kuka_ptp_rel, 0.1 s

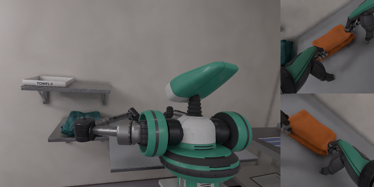R joints 86 33 -76 110 50 -83 72, 528 -11 844, -10 9 -99, 99 6 -9, 75, tips 14 2 124, 21 92 126, 4 92 126, -13 92 122, -28 94 108. L joints 83 70 -72 130 59 -66 64, 483 158 855, -5 -19 -98, -100 8 4, 75, tips 15 -2 124, 21 -92 126, 4 -92 126, -12 -93 121, -28 -94 108. Torso joints 162. Base. Camera -509 410 1354, 95 -24 -19, -22 -97 9

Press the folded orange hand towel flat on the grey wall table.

R: GRIP(75.5)
L: PTP_REL {A1 -0.27, A2 0.04, A3 -0.13, A4 -0.14, A5 -0.29, A6 0.32, A7 -0.05}
L: GRIP(75.4)
